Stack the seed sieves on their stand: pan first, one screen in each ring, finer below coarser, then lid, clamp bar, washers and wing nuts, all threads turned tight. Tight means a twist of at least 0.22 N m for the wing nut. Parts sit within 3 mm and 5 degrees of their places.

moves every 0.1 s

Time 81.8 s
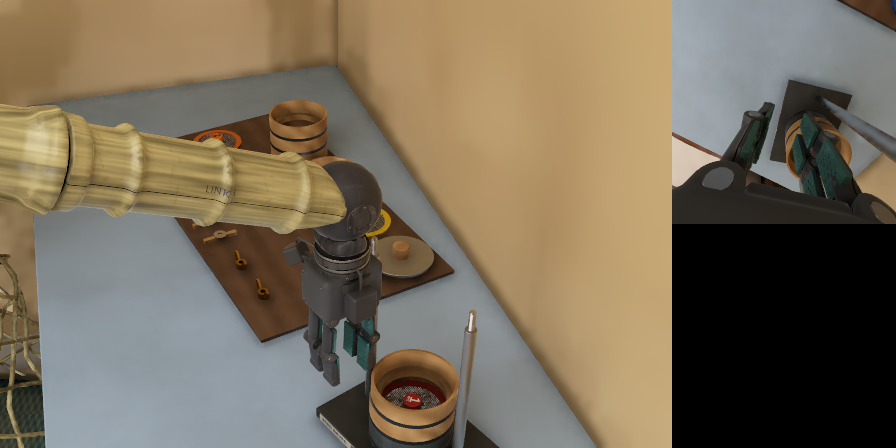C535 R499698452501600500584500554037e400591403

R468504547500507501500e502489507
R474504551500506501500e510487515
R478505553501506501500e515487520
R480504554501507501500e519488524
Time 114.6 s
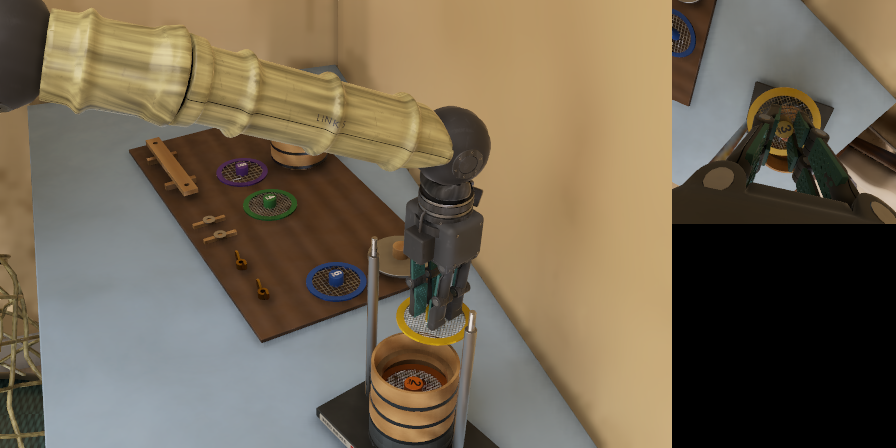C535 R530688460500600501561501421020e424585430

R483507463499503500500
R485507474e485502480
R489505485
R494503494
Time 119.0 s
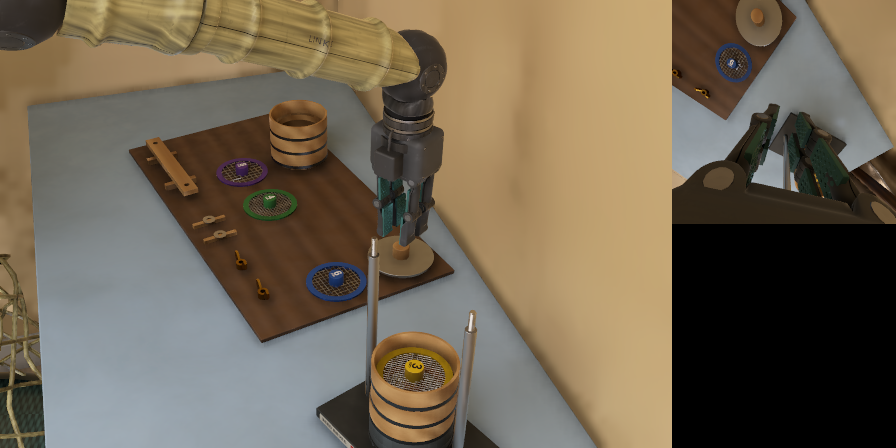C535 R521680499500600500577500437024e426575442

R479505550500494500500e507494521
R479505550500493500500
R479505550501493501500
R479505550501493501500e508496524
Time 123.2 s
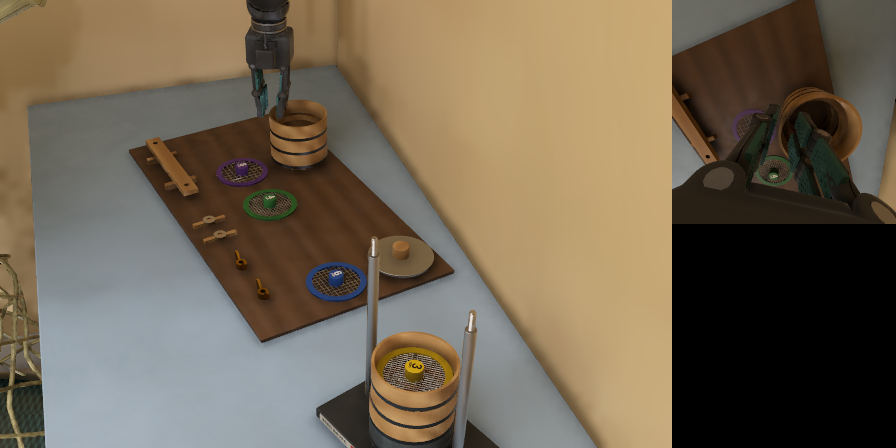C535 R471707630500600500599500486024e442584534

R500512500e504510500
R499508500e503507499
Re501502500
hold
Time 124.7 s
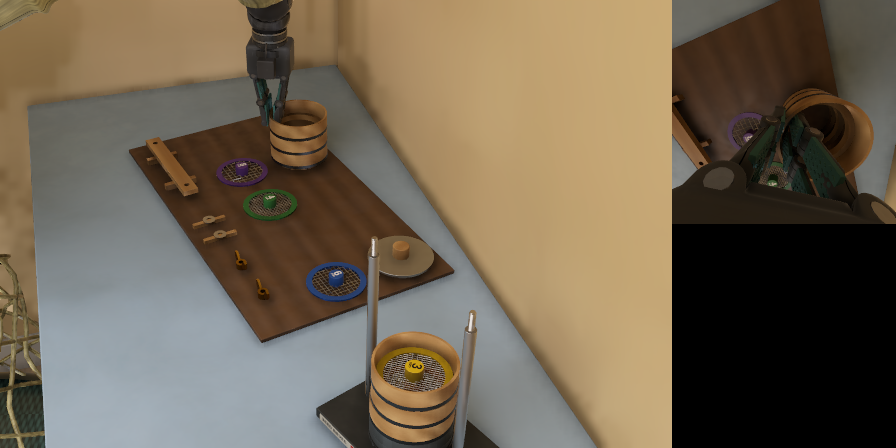C535 R471710630500600500599500486010e443586534

R500478490500499500500
R501478480500498500500
R503482465500496501500
R503487453500494501500e503486454
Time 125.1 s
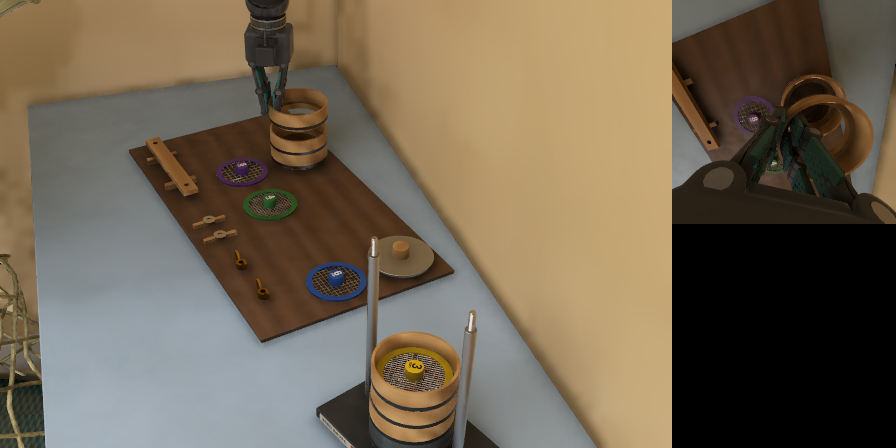C535 R471701621500600500599499489010e441578525

R503491447500493500500e503489449
R504494445500493500500
R503495446500494501500
R503495447499494500500e497492452
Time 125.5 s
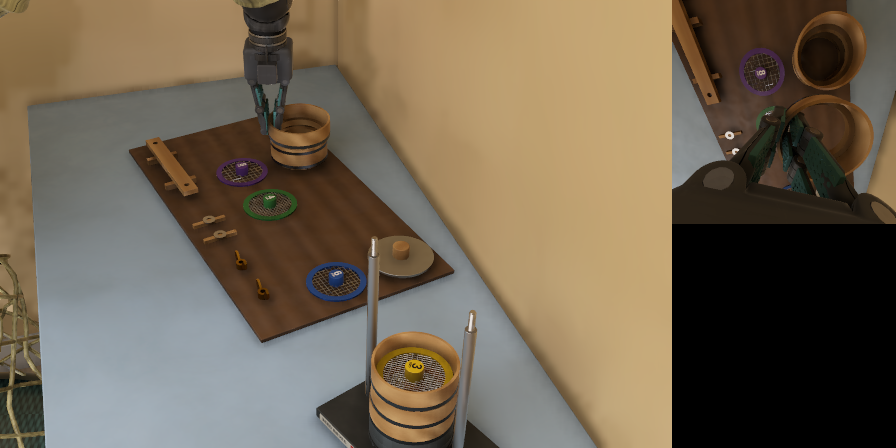C535 R472698598500600501600500499009e441573503

R504495446499494500500
R504496445499493500500
R504495446500493500500e492496451
R504495447500494500500e491498450
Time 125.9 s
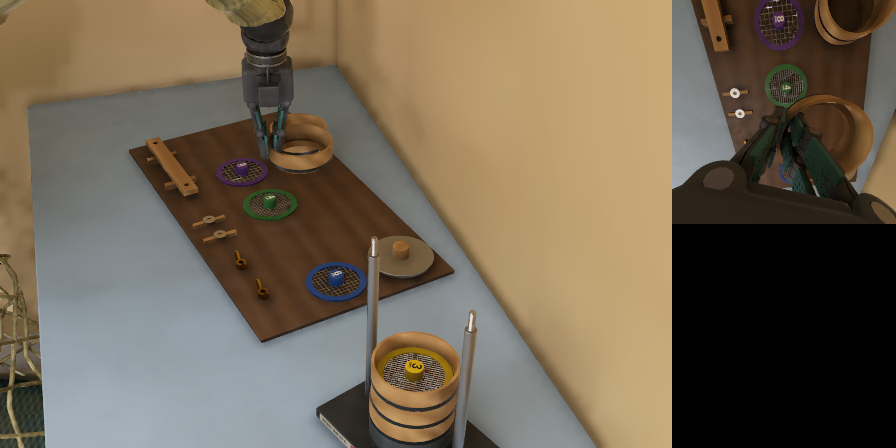C535 R473696574501600501600499509009e438571481

R503496446499494501500e489499451
R503496446499494500500e486500452
R503495447499494500500e484501452
R504494447500494500500e482501451
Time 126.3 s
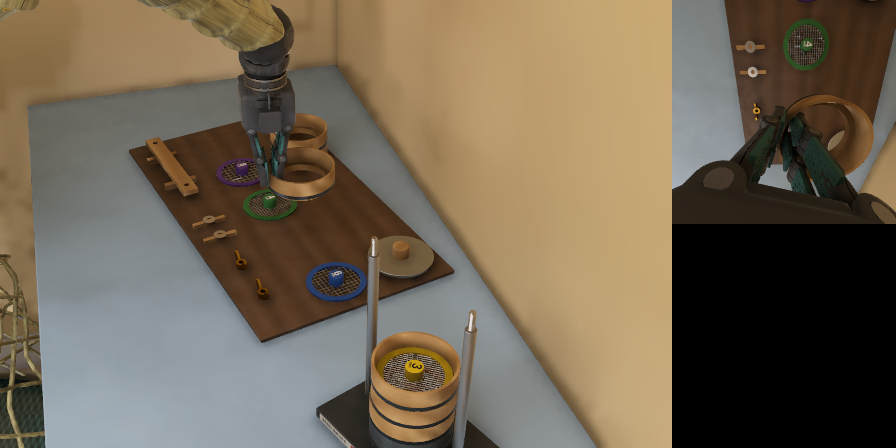C535 R474694550500600501598500518009e431571459

R504495446500494500500e481503453
R504496447499493500500e480504454
R504496447499493500500e479506457
R504495447499494500500e476507456
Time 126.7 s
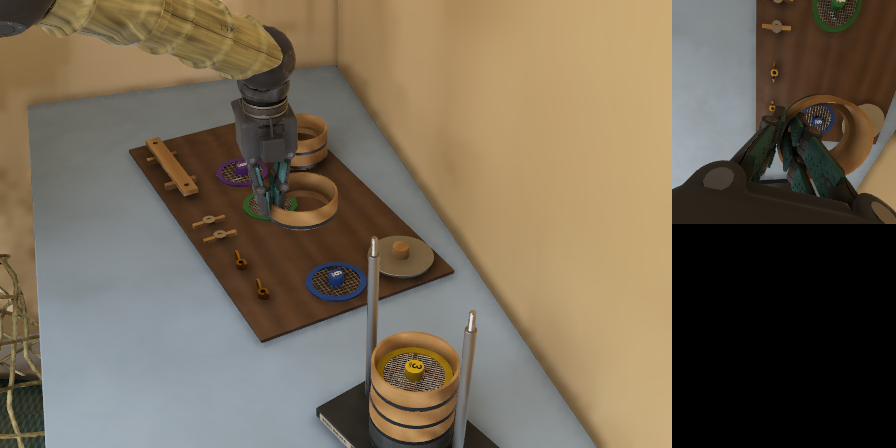C535 R475692527500600501596500528009e422573438

R503495446499494500500e474508456
R503495446500494500500e473509458
R504495447500494500500e473510460
R505495447499494500500e472512462
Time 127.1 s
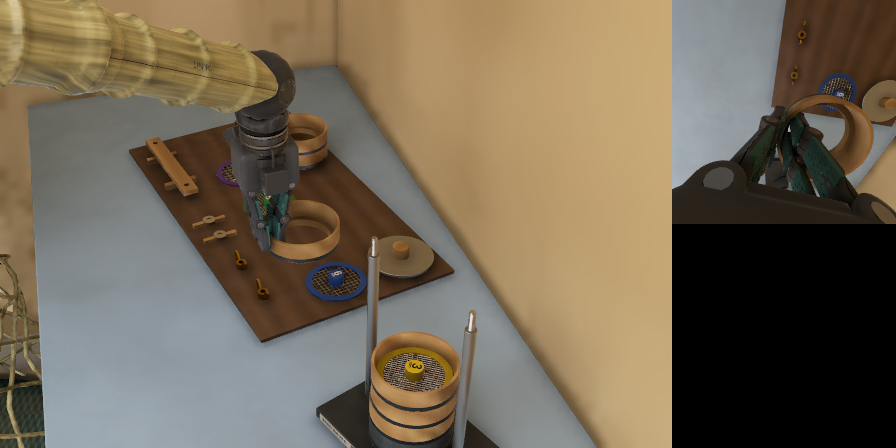C535 R476690503500600501593500537009e409577419

R505496447499494500500e471513464
R504495447499494500500e471514466
R504495446499493500500e471515467
R505495447499493499500e471515470
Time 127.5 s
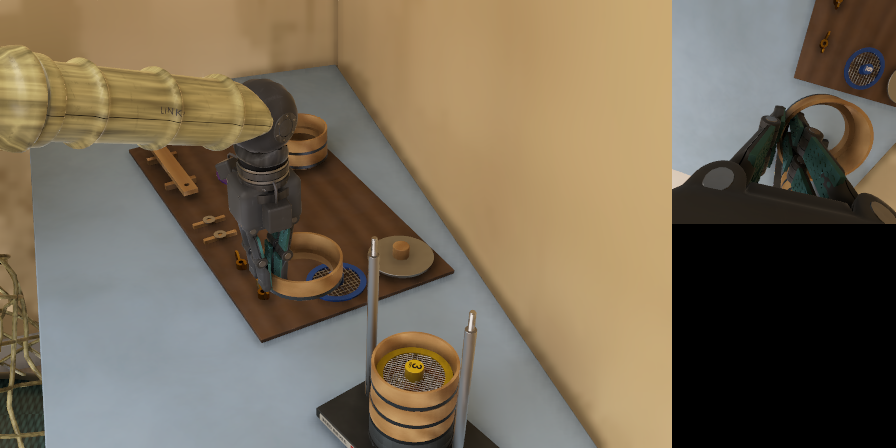C535 R477689479500600501589500546009e396584404

R506495447499494499500e472516473
R508494447499494500500e474516476
R512495448499494500500e480515481
R519495451499494500500e487512487
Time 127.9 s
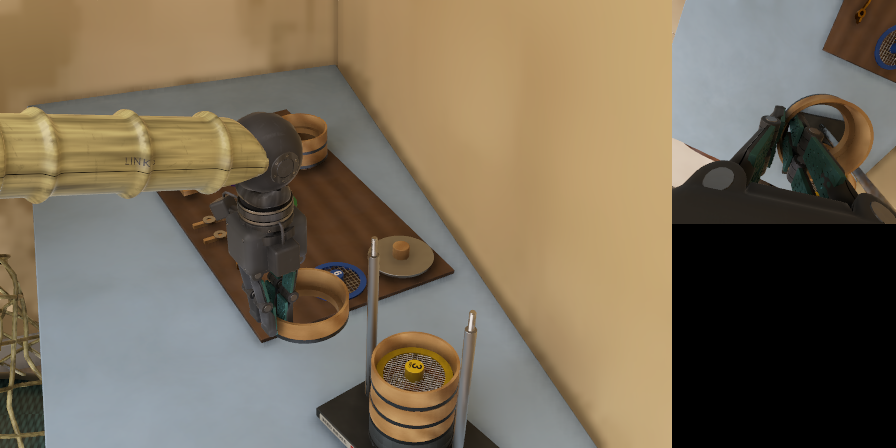C535 R480687456500600501584499554009e384592393

R529496457499494500500
R537497464499495500500
R541499473
R540501481
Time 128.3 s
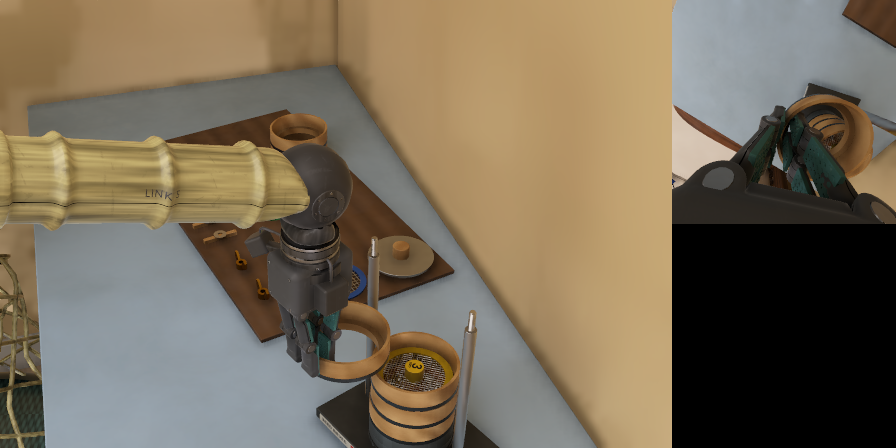C535 R494686439499600501580500560009e388593394

R531502488e519503511
R520502493e513504507
R510501497
hold
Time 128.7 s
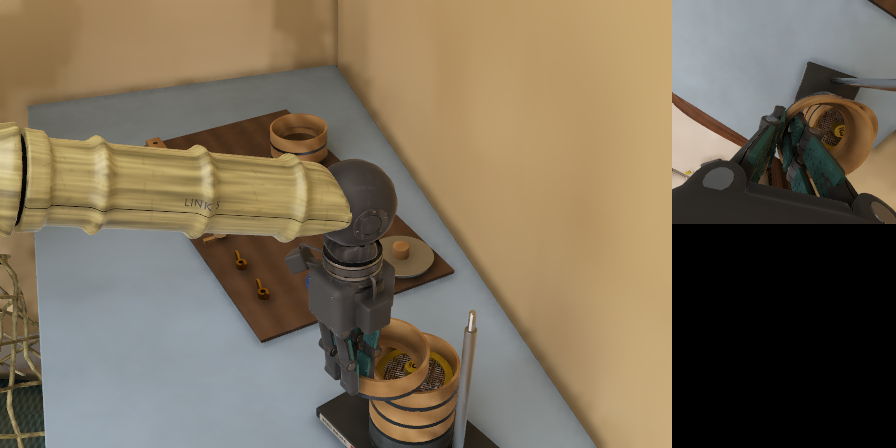C535 R503687434499600500580500560009e395594398

hold
hold
R500500501
hold
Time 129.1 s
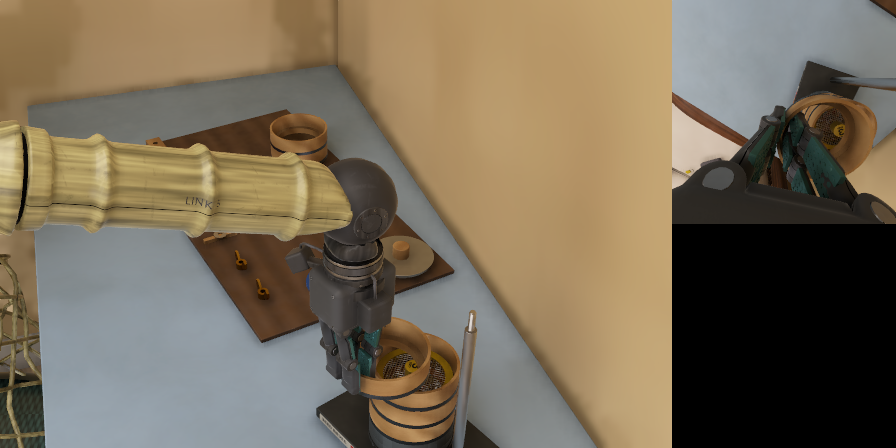C535 R503687434500600500580500560009e395594398

hold
hold
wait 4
R499498502
hold
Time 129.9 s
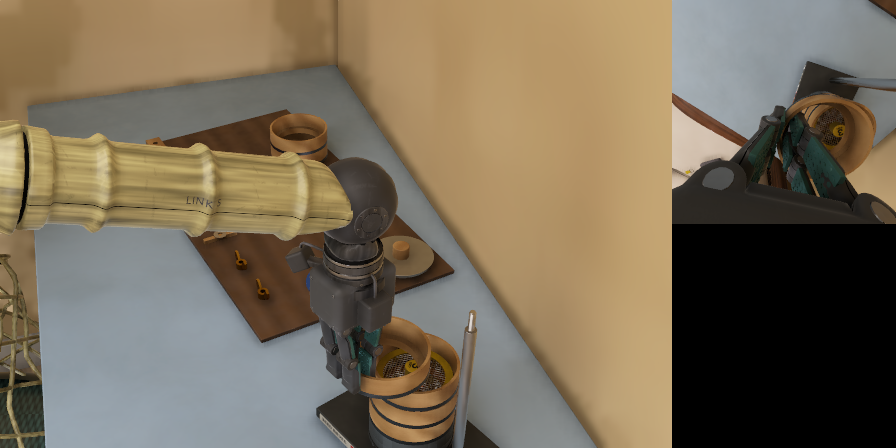C535 R503687435500600500580500560009e395594398

R500499501
hold
R501500501
R507501506
R514502512
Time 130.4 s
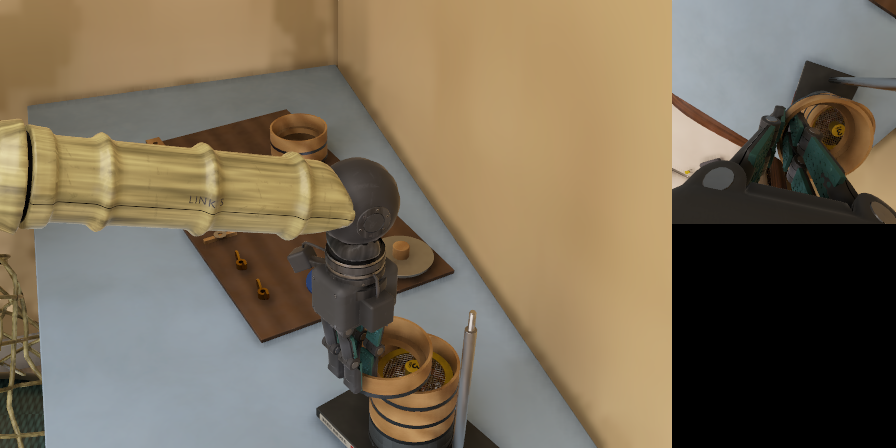C535 R504687435500600500580500560009e396594399

R520503516500500499500
R521504518
R515505513
R509507508
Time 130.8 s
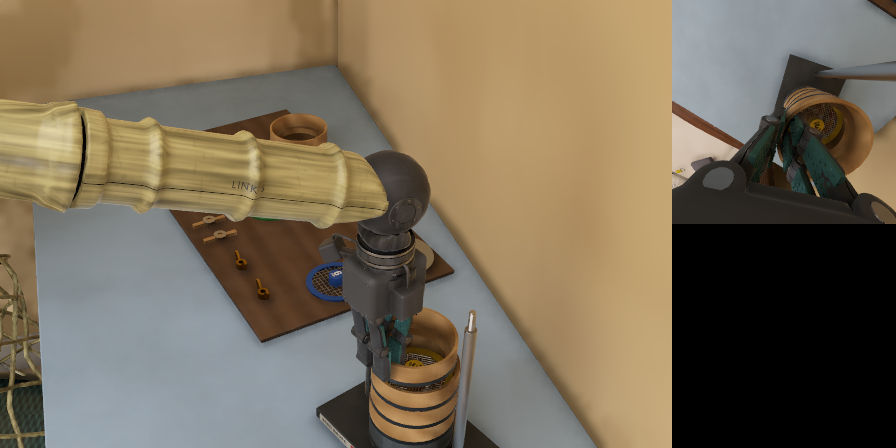C535 R513690442500600500580500560009e405593406

R504507504
R500507502
R499507500
R499506500
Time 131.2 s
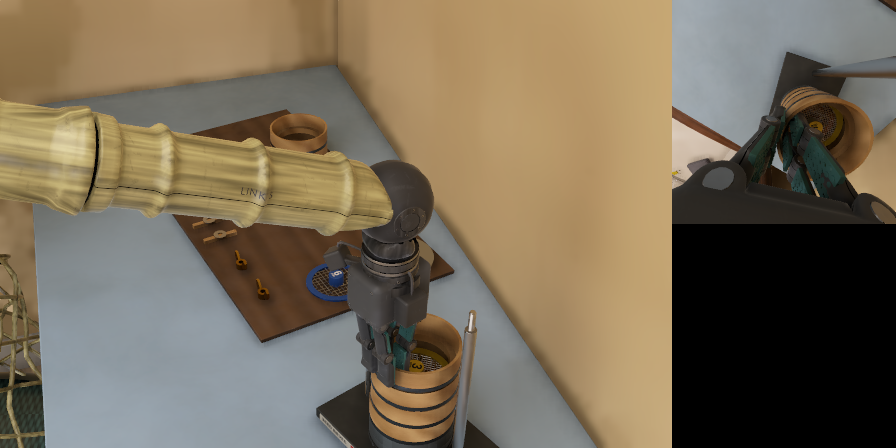C535 R514693442500600500580500560009e407594407

hold
hold
R500502501500500501512
hold
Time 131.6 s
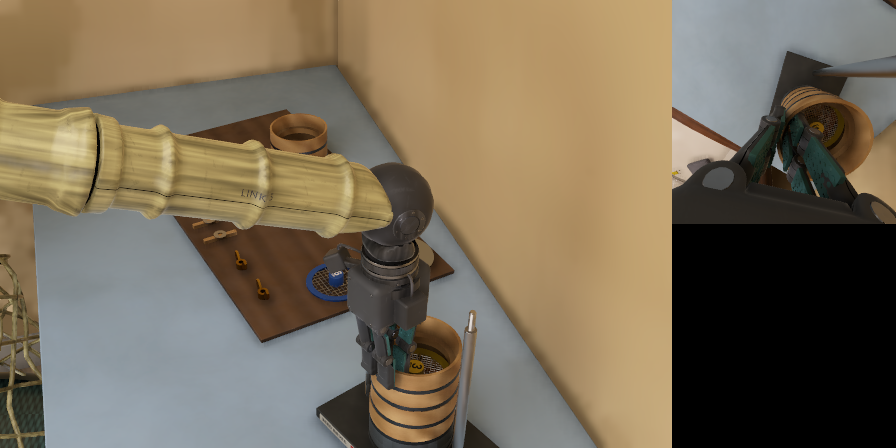C535 R514694442500600500580500560011e407594407

R500501501
hold
R499491501e497501497
R500480501
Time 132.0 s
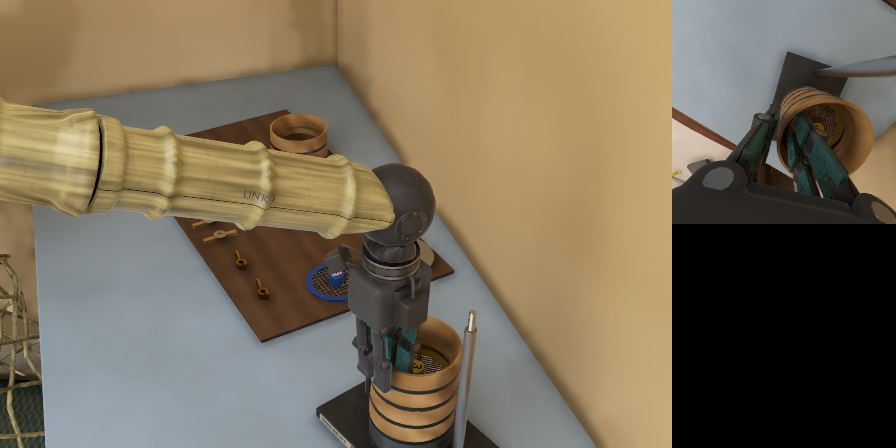C535 R514693443500600500580500560022e407594407

R495474502500501500515
R486475506500502500500
R474482513500505500500
R463490521500507500500
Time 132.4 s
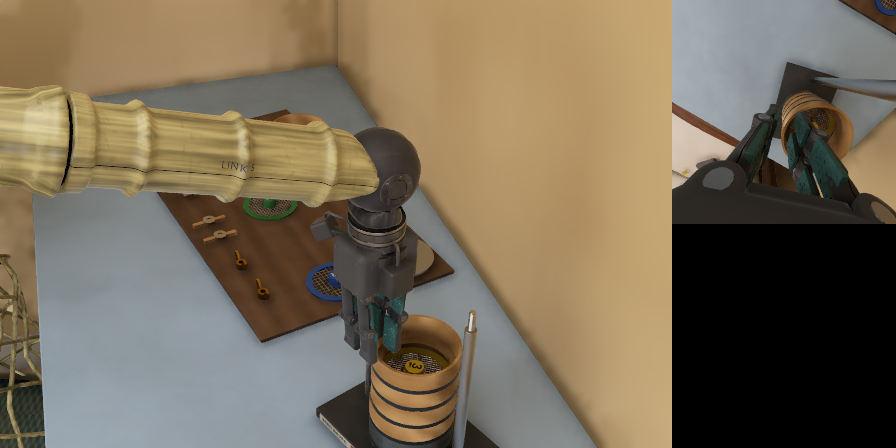C535 R508683445500600500583500556022e401590404

R459499529500509500500e481493489
R462506537500509501500e490495495
R469510544500509501500e501492505
R477511549500509501500e510489513
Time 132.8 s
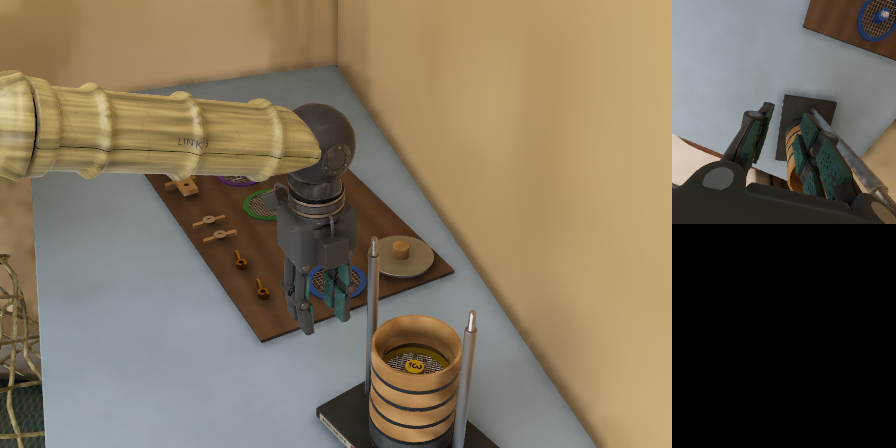C535 R493685461501600500589499545037e396586403

R482512551500508501500e517489519
R485513552500508500500e521490523
R488513553501508500500
R489512553501508501500
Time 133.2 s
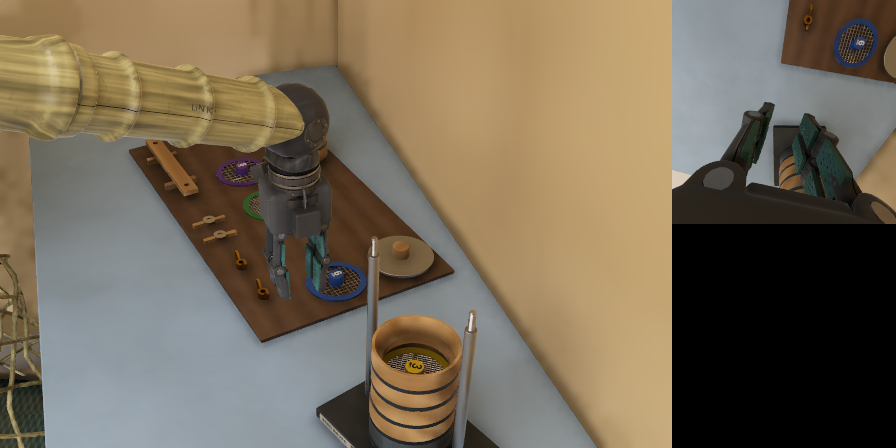C535 R487691483501600500594499533037e405581412

R490512552500508501500e526490533
R491512553500508500500e526492534
R491513553501508500500e526493536
R491512552501508500500e525494538
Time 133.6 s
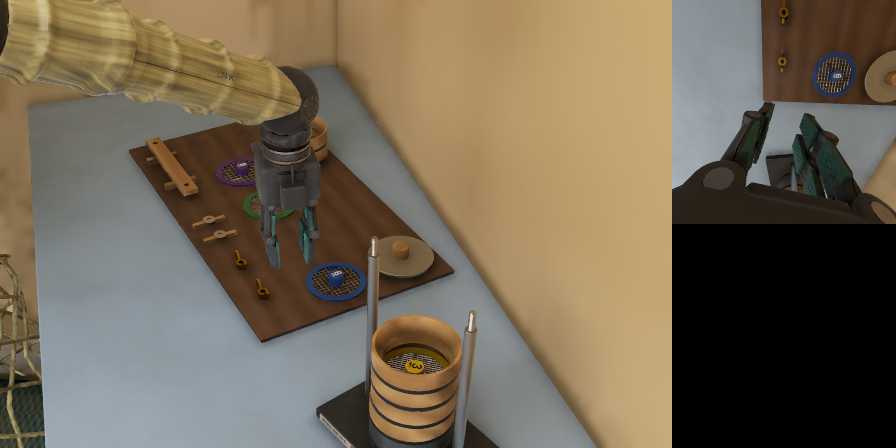C535 R483696506500600500598500522037e417576428

R491513552500508500500e525495540
R491512553500508500500e524496542
R492512553501508500500e523496544
R491513552501508500500e522499545
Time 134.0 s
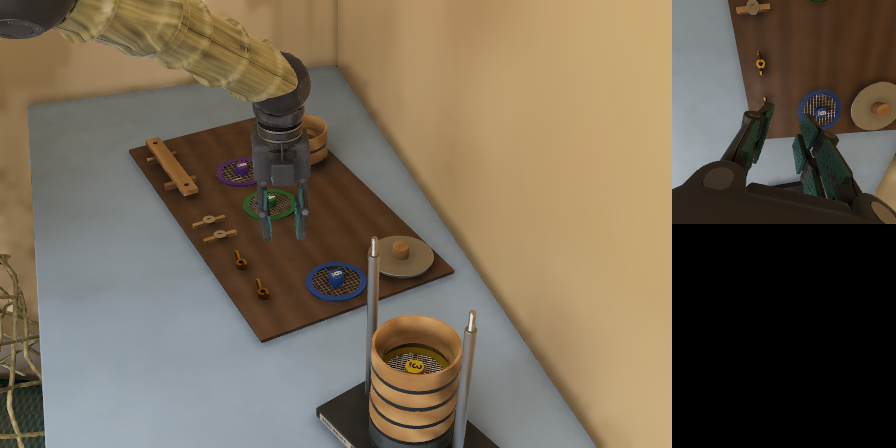C535 R480702529500600499600500509037e428574447

R491512552501508500500e520499546
R491512552500508500500e518500547
R492512552500508500500e517501548
R491513552501508500500e515503549
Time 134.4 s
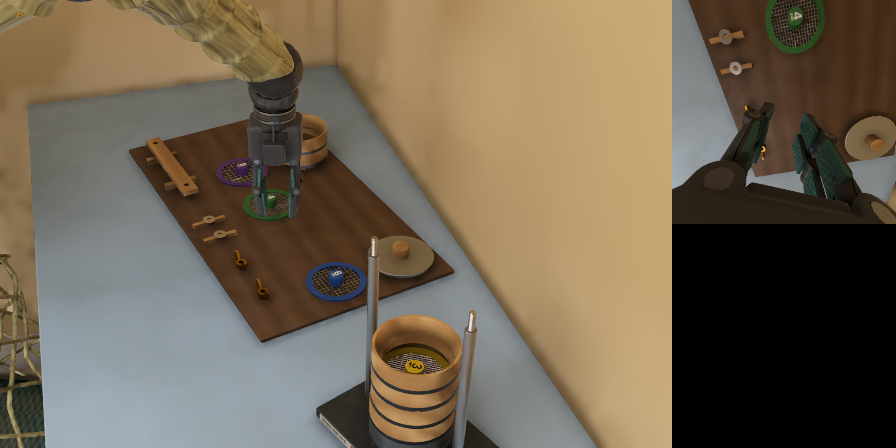C535 R477707552500600499600500497037e437574468

R491513552501508500500e513504549
R490513551500508500500e511506549
R491513549500506499500e510508546
R492514544
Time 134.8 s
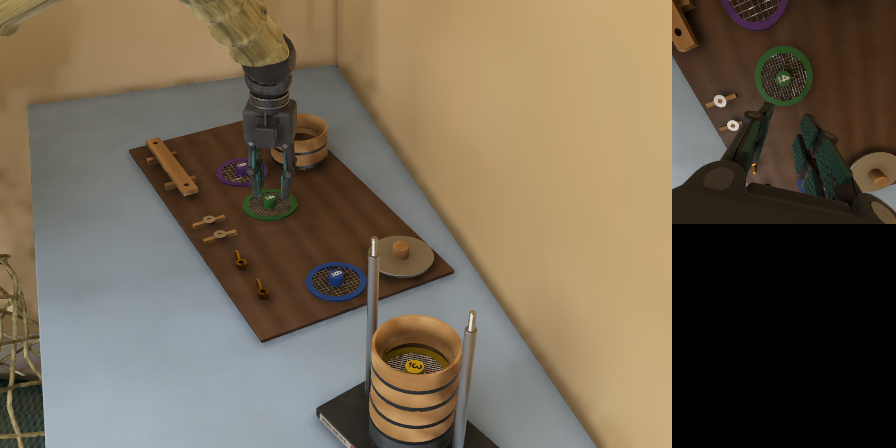C535 R473713575500600499599500486037e443577490

R493514534
R494512523501500500500
R497506513
R498502505
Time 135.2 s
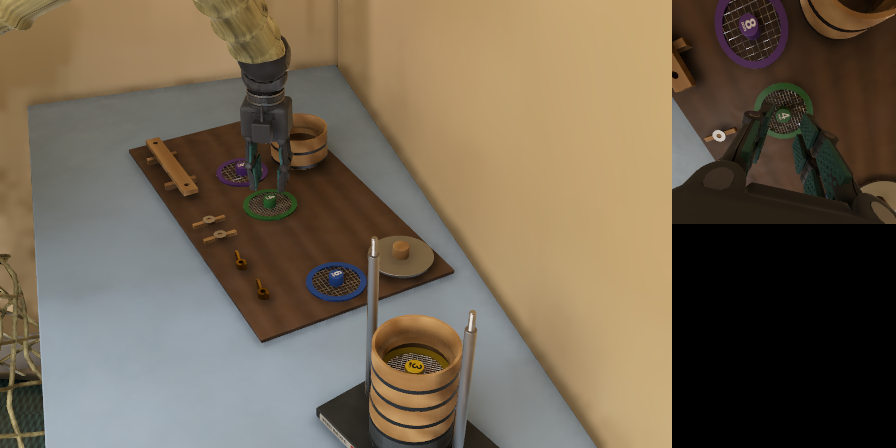C535 R471718586500600500599500485037e445580501

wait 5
R500500500
hold
hold
hold
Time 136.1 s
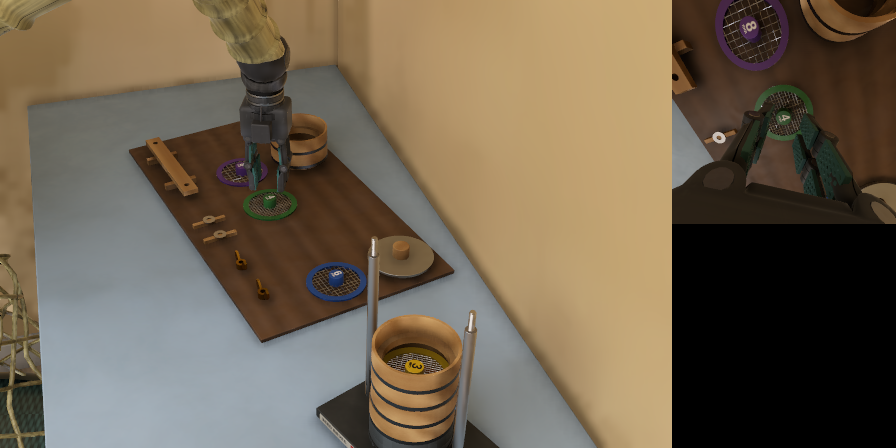C535 R471718586500600500599500486037e445580501

R500514500
R500526501e507517508
R500525501
R501515500
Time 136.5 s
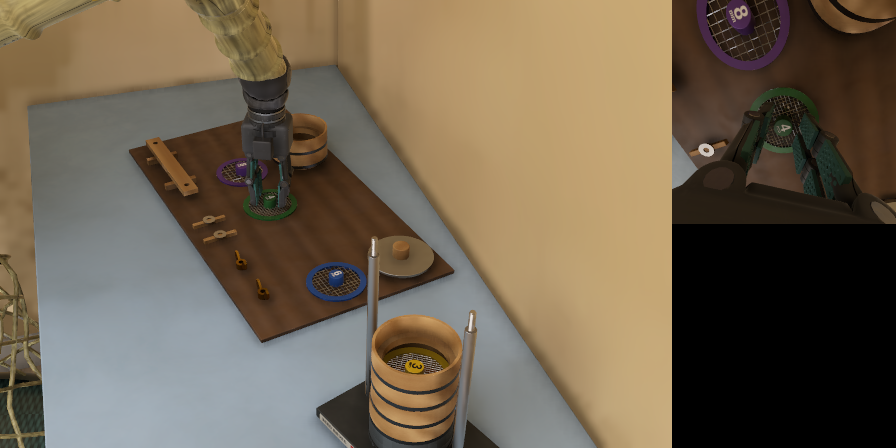C535 R471727586500600500599500486037e447585504

R500506500500500500500
R499501500
hold
R500499500500500500463
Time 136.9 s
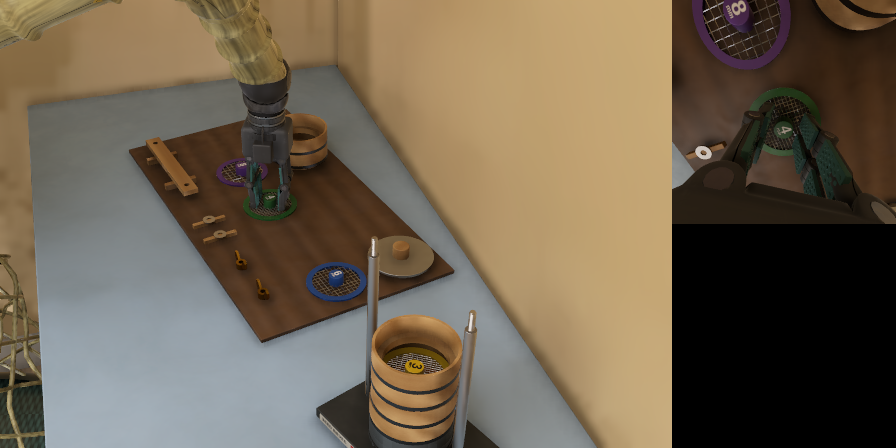C535 R471728586500600500599500486037e447586504

hold
hold
R500500500
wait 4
R500501500
hold
hold
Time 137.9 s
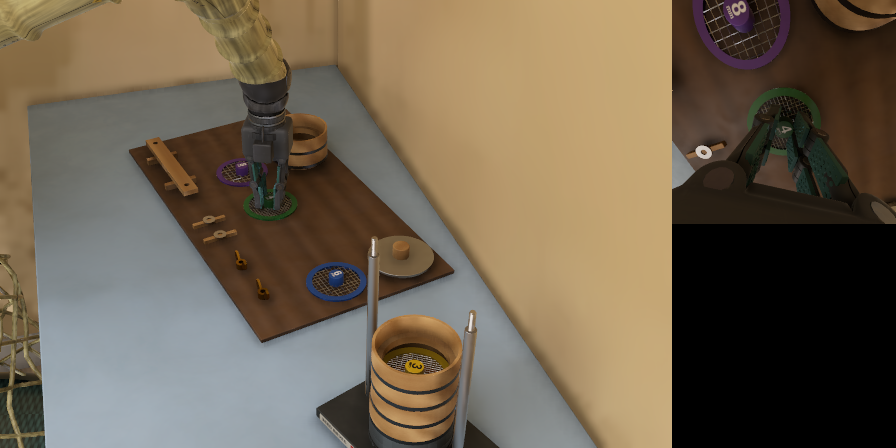C535 R471728586500600500599500486020e447586504

R500493500
R501484498500501500500
R505475491500502500500
R510471482500504500500e494485475
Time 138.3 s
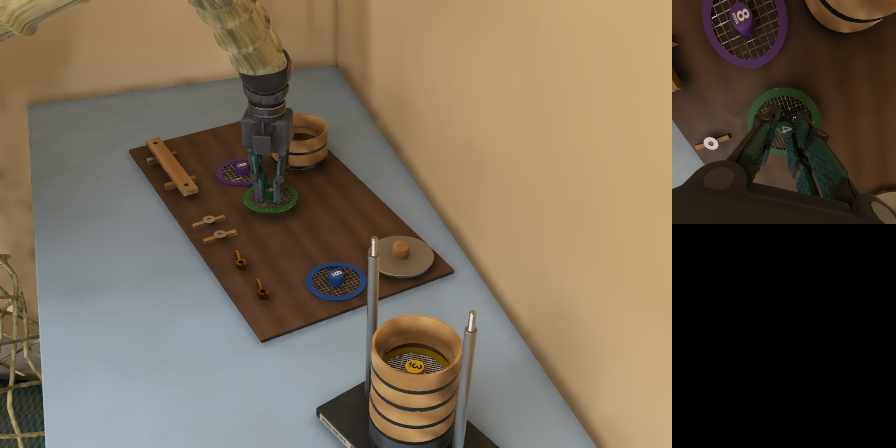C535 R472722585500600500599500484020e446582501

R517473471500506500500e494488466
R522477461500508501500
R525480457500509501500
R526480457499508500500e491491463
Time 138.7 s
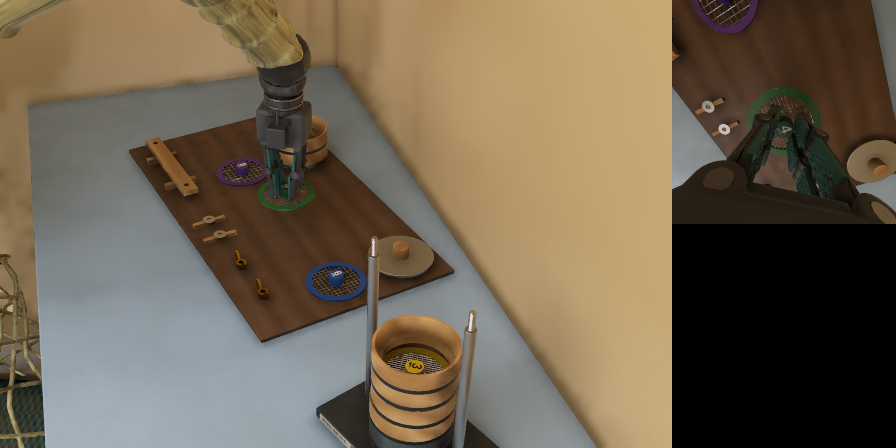C535 R481711569500600501596501473020e442577485

R525482457499508500500e491494464
R526482456499508500500e490494465
R526482456499508500500e490495467
R526482457499508500500e489496468
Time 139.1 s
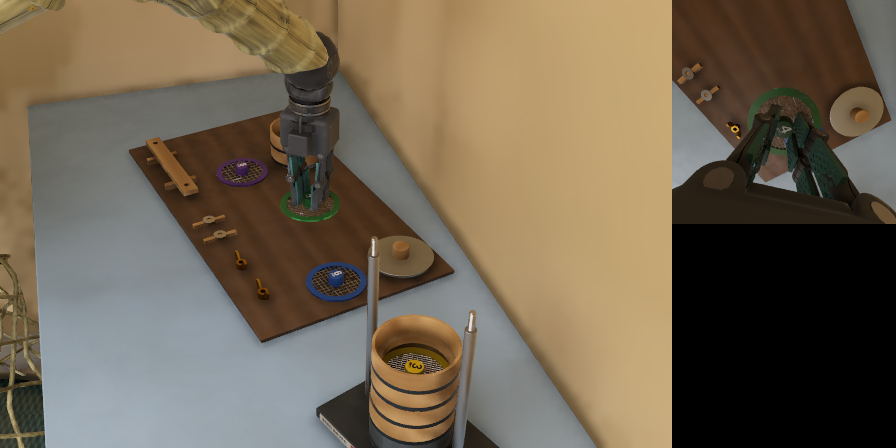C535 R491703549499600500592501462020e437574469

R526482457500508499500e489497470
R526482457500508499500e489498471
R525482457500508500500e489499473
R525482457499508500500e490500476
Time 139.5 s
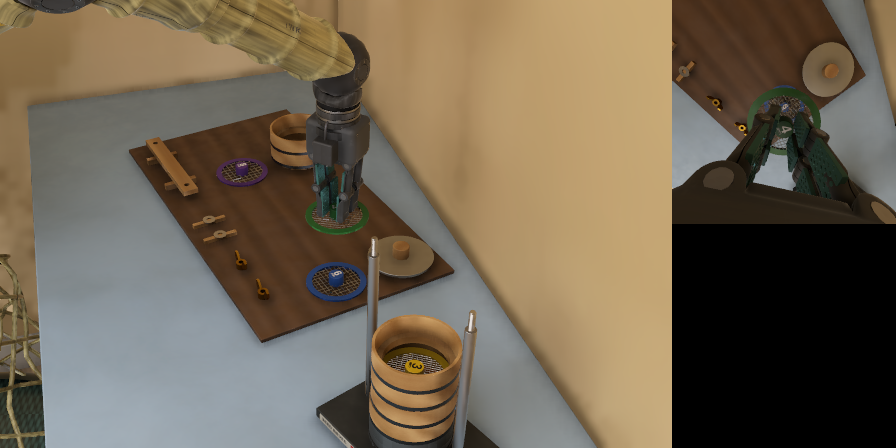C535 R502695530500600501587500451020e432574456

R526482457499508500500e490500477
R526482457499508500500e491501479
R525482457499508500500
R525482456500508500500
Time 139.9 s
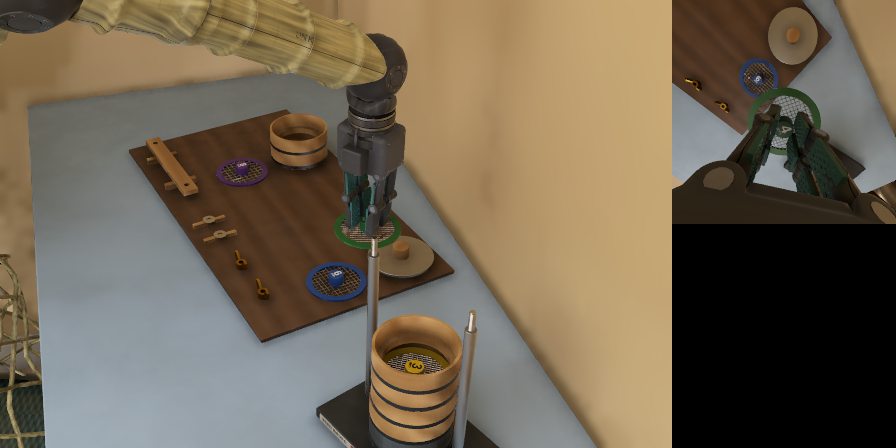C535 R513687510500600500580500440020e428574446

R525483456500508500500
R525484456499508499500e494504485
R525487455499508499500e496507485
R524490453499509500500e497508487
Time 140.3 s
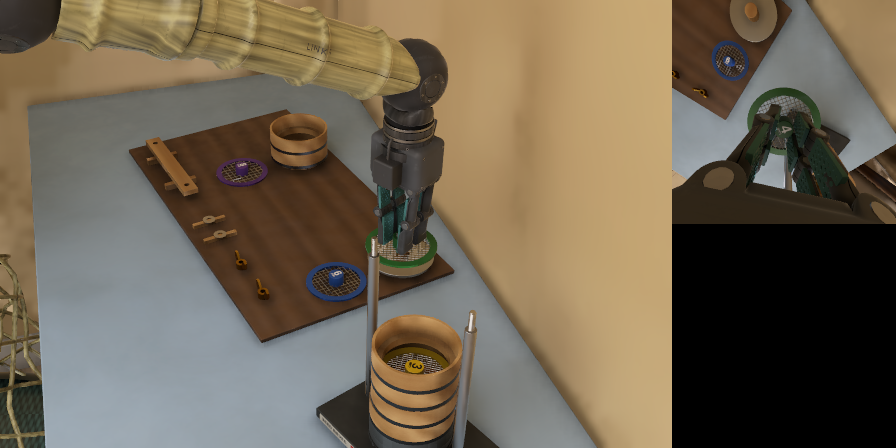C535 R523681490500600500572500431020e425576439

R522494452499509500500e498509488
R518498451500508500500e497510486
R510501449500508500500e493509482
R502503449499507499500e489507479
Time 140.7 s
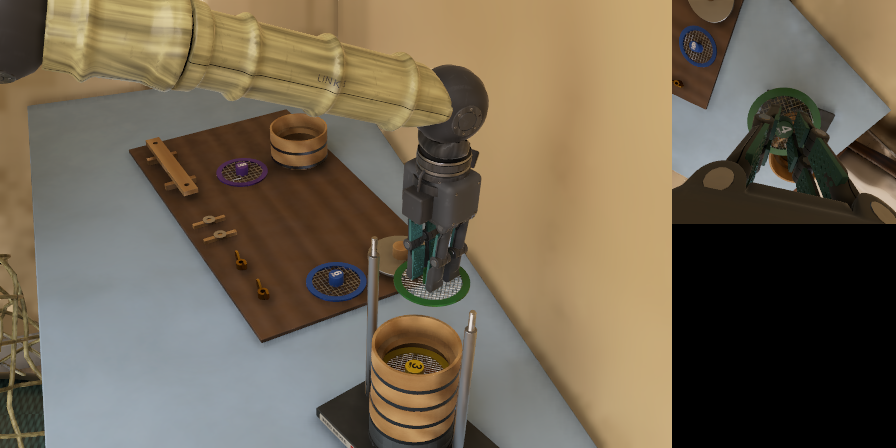C535 R530679468499600501563501422020e423581433

R492505455499505499500e485504476
R485507463
R485507474
R489506484
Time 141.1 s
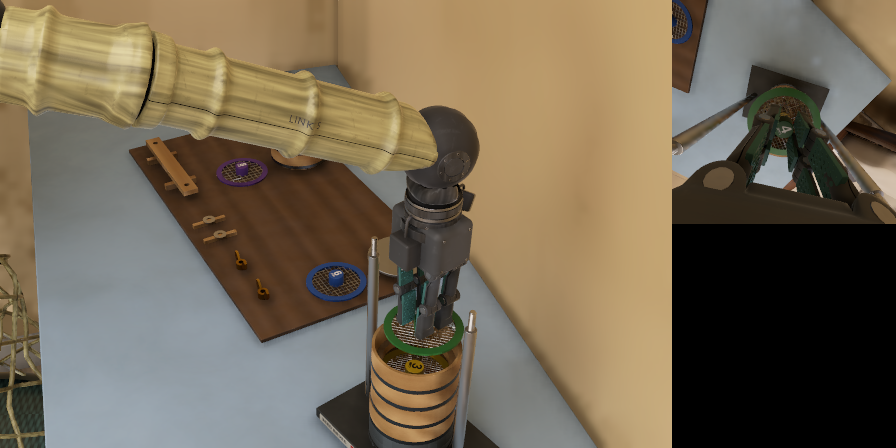C535 R525682451500600500559500419020e416582423

R495503494
R498500499
hold
hold
hold
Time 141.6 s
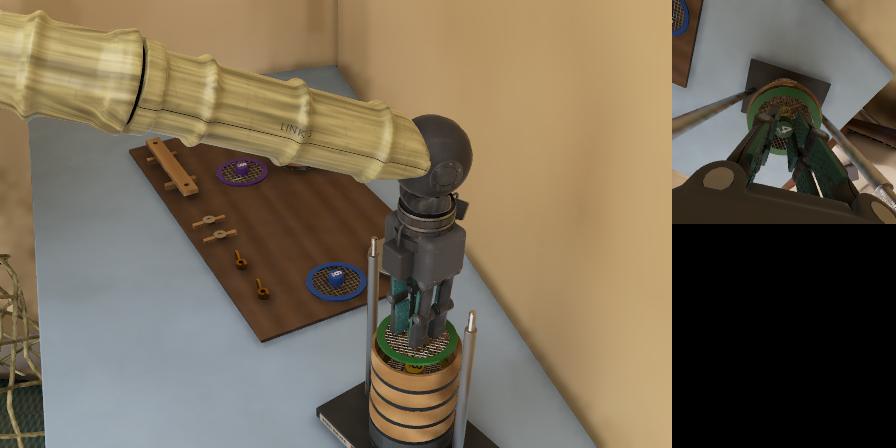C535 R524683450500600500559500420020e415582422

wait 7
R500499501
hold
hold
hold
R499502501
R499507501
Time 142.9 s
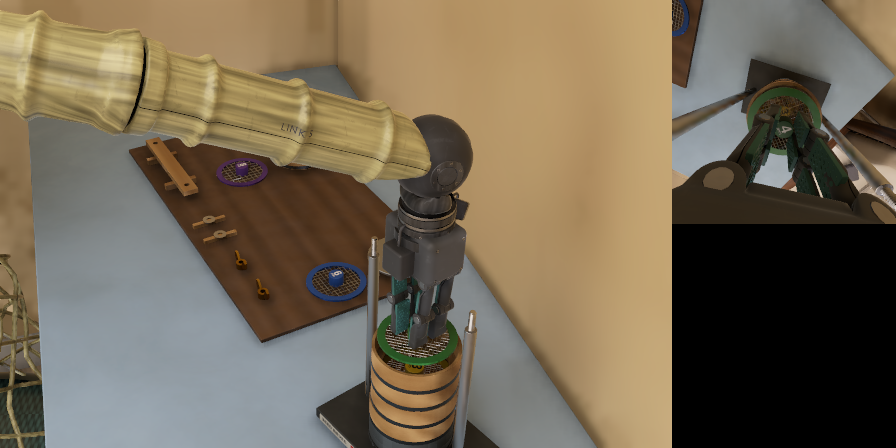C535 R524684450500600500559500420020e415582422

R500516501
R500522501
R500519501
R500511501
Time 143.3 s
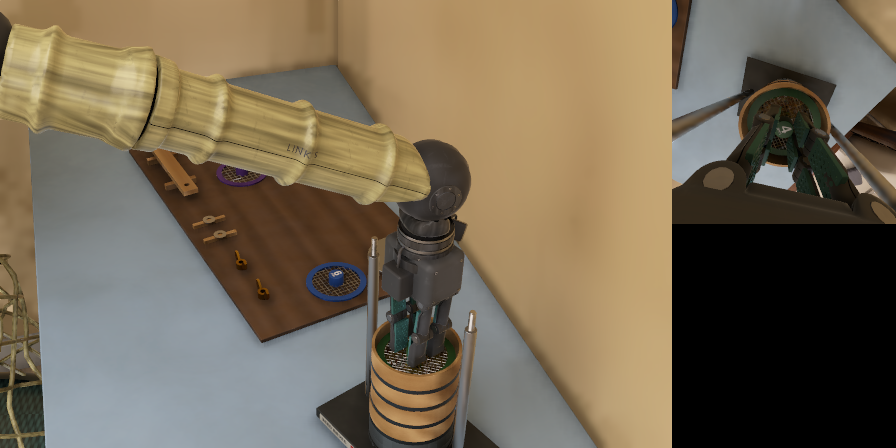C535 R524692450500600500559500420020e418585422

R499505501
hold
hold
hold
